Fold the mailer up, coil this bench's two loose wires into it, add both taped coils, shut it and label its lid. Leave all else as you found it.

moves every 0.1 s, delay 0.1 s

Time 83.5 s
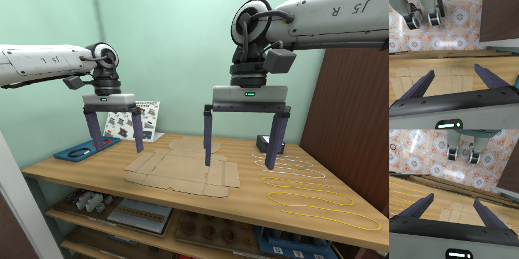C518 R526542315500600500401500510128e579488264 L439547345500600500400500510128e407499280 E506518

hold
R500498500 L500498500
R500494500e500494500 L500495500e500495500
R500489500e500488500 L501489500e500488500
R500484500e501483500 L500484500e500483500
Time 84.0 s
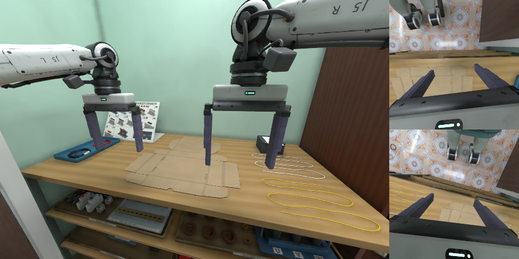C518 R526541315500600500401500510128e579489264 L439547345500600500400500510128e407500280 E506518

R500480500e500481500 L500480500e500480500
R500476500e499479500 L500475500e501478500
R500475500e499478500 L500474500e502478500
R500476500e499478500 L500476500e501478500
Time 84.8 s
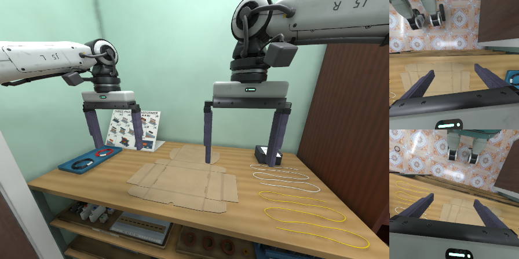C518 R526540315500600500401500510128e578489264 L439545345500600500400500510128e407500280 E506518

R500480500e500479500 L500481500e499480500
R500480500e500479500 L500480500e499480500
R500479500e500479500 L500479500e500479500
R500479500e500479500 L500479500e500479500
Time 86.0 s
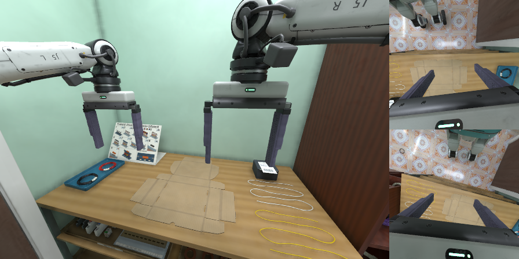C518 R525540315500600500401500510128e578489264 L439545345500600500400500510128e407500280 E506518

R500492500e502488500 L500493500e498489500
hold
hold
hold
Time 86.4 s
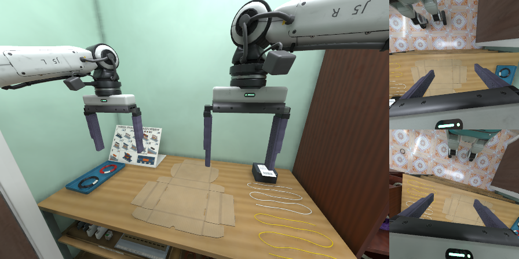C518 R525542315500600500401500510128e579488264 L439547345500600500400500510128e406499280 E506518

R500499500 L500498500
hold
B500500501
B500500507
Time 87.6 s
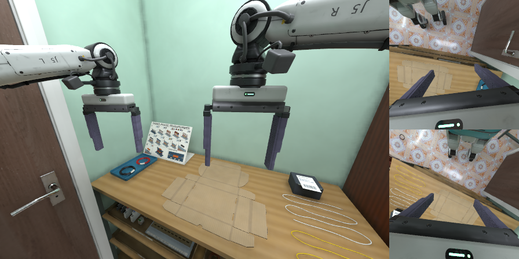C518 R525542315500600500401500510128e580488262 L439547345500600500400500510128e408499282 E506518

B500500576
L499500500 B500500579
B500500580
B500500579
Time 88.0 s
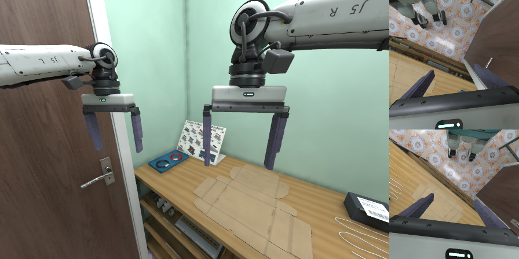C518 R525542315500600500401500510128e578488264 L439547345500600500400500510128e406499280 E506518

B500500576
B500500573
B500500568
B500500562
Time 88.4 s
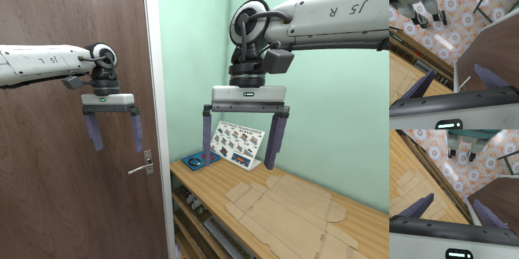C518 R525542315500600500401500510128e578488264 L439547345500600500400500510128e406499280 E506518

B500500555
L501500500 B500500547
B500500538
R501500500 B500500528
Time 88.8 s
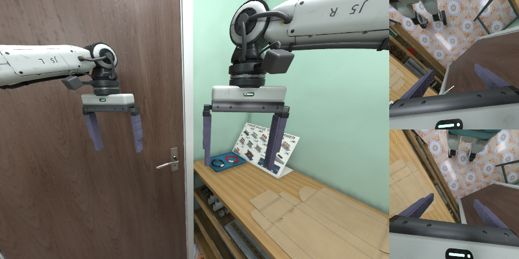C518 R525542315500600500401500510128e578488264 L439547345500600500400500510128e406499280 E506518

L502499500 B500500518
B501500508
R502500500 B508500501
B523500499
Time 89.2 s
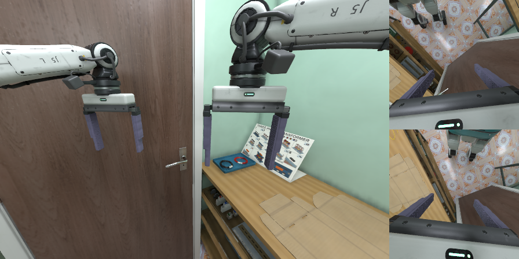C518 R525542315500600500401500510128e578488264 L439547345500600500400500510128e406499280 E506518

L501502503 B538500500
B548500501
L500502503 B550500501
B543500500
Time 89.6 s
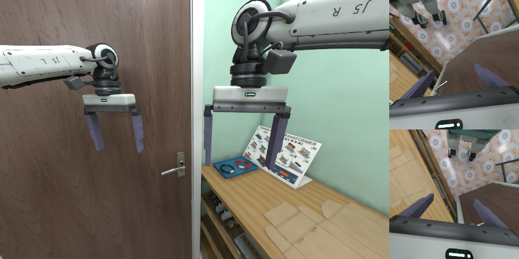C518 R526542315500600500401500510128e579488260 L439547345500600500400500510128e406499277 E506518

B529500500
B512500500
R499498496 B501500495
B499500487
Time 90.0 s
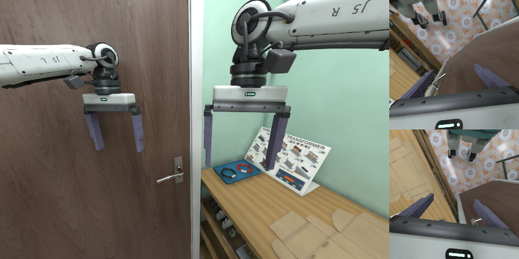C518 R526542315500600499401500510128e579488263 L439547345500600499400500510128e407499279 E506518

B502500478
B504500469
L501501502 B506500460
L501500500 B507500452
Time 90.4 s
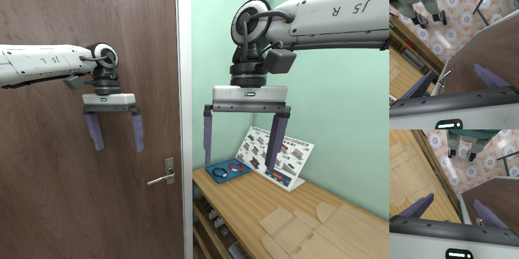C518 R526542315500600500401500510128e578488264 L439547345500600500400500510128e406499278 E506518

R501499499 B508500445
B508499438
R501500501 L501500501 B509499433
B509499428
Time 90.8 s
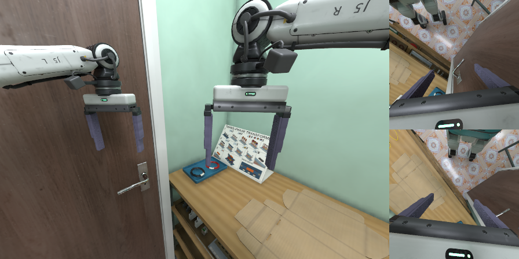C518 R526542315500600500401500510128e578488265 L439547345500600500400500510128e405499277 E506518

R501500500 B510500424
B510499421
B511499420
L501500500 B511499419
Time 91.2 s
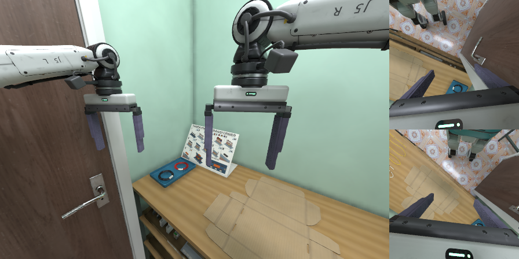C518 R526542315500600500401500510128e577488266 L440547345500600500400500510128e405499277 E506518

B511500419
R500500499 B510499421
B510499424
B509499427
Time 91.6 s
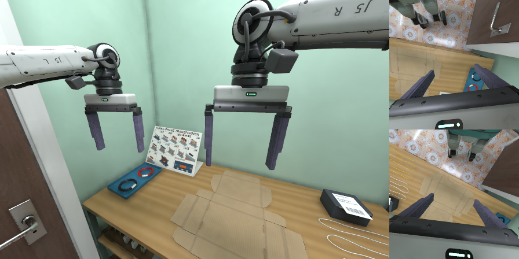C518 R526542315500600500401500510128e578488265 L440547345500600499400500510128e405499277 E506518

B509500432
R499500500 B508500438
L499500499 B508500444
B507499451
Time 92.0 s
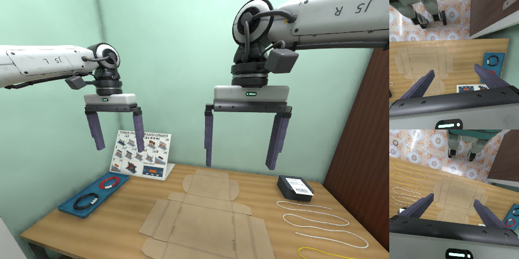C518 R526542315500600500401500510128e579488264 L440547345500600499400500510128e407499280 E506518

B505499458
L499500500 B504500467
B503500476
R498500500 B502500485
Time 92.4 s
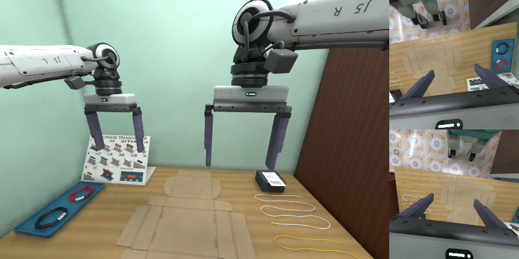C518 R526542315500600500401500510128e579488264 L439547345500600500400500510128e407499280 E506518

L499500500 B502500494
R499500500 B509500499
B521500500
L500501502 B529500500
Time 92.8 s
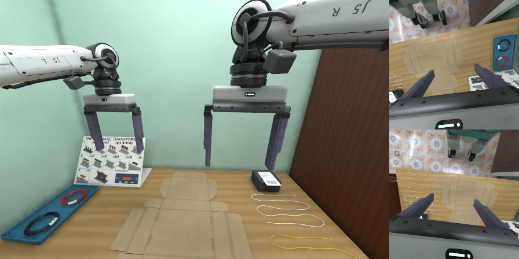C518 R525541315500600500401500510128e579488265 L439547345500600500400500510128e407499281 E506518

B527500500
hold
hold
hold
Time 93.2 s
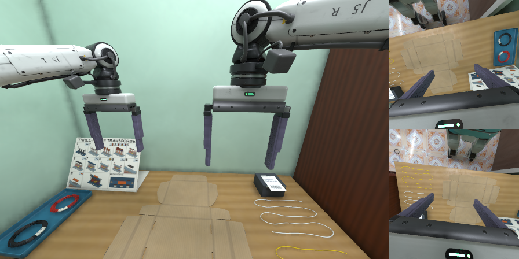C518 R526542315500600499401500510128e579488263 L439547345500600499400500510128e407499279 E506518

hold
L500502503
hold
hold
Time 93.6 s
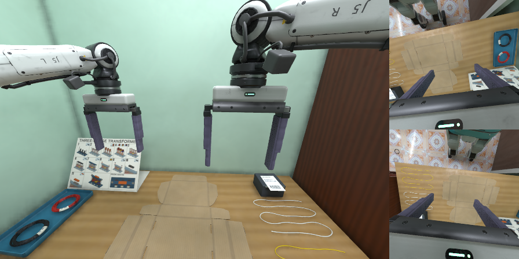C518 R525542315500600500401500510128e579488263 L439547345500600500400500510128e407499280 E506518

R500499499
hold
hold
E498509
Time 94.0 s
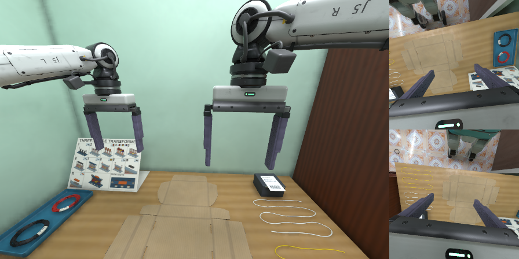C518 R526542315500600500401500510128e579488264 L439547345500600500400500510128e407499280 E506518

E494532
E487563
E482588
E481596
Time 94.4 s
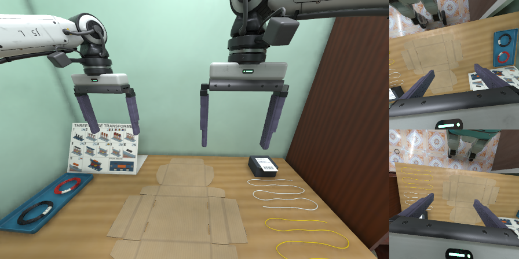C527 R523538317500600500400500507128e577484267 L435543344500600500400500507128e405495278 E504527

E484582
E490552
hold
hold
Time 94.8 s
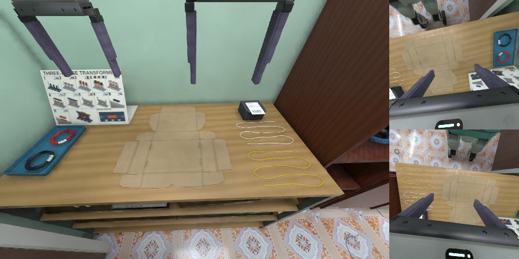C546 R517531321500600500400500500128e575477276 L428536343500600500400500500128e402488275 E500546

hold
hold
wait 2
R495511505 L501510499500492500500
R490522510501500500500 L503520498500484500500
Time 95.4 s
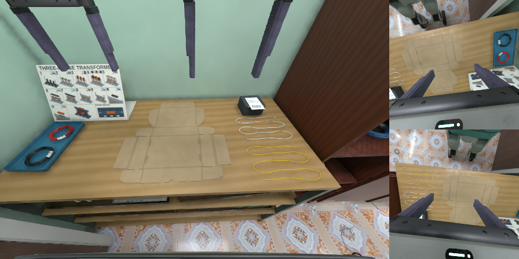C547 R516531322500600500400500500128e574477277 L428536343500600500400500498128e401488275 E500547

R485532515502499500500 L503529497500477500500
R482538518503499500500 L503535496500473500500
R481541519503499500500e486512514 L504537496500470500500
R481541519503499500500e484513513 L505538496500470499500e490511500
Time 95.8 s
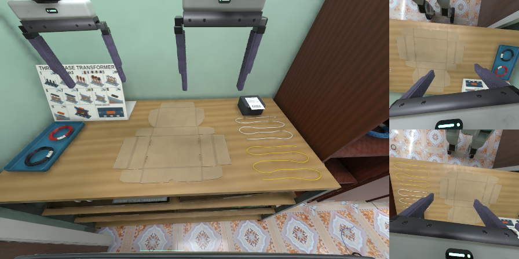C547 R510543328500600502400500499128e571481282 L429547341499600500405499468128e398490274 E500547

R481541519503499500500e484515514 L505538496500470499500e489514502
R481541519503500501500e484518515 L504538496500470500500e489518504
R481541520503500501500e483519514 L505537496500469500500e491515504
R481541519503499500500e481521514 L505537496500469499500e492516504
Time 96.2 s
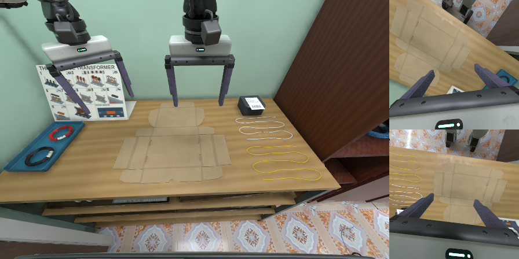C547 R502561336500600506400500498128e563488288 L431564340500600500429500430128e393496275 E500547

R481541519504499500500e479522513 L504537496500470499500e493517504
R481541519e479523511 L504537496500470500500e496514505
R482539519503499501500 L505536496500470500500e496515505
R483537518504499501500 L505534496500472500500e496516505
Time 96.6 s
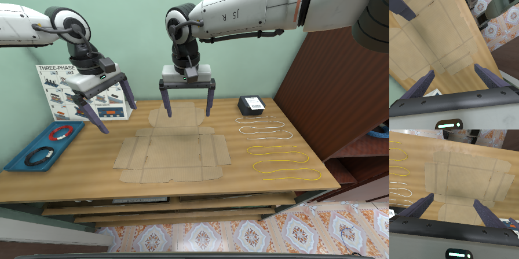C547 R494579344500600510400500497128e554498294 L433580338500600500468500405128e391503277 E500547

R486530514 L503528497500478500500e497513504
R490521511502500500500 L502520498500484500500
R495511506 L502510499500491500500
L501503499
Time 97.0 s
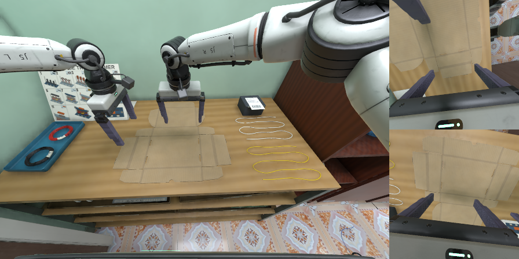C547 R488593350500599513400500496128e546508297 L435593337500600500502500400128e390508279 E500547

hold
hold
R499513502 L499513502500500500460
R499529504 L499528504500500500460
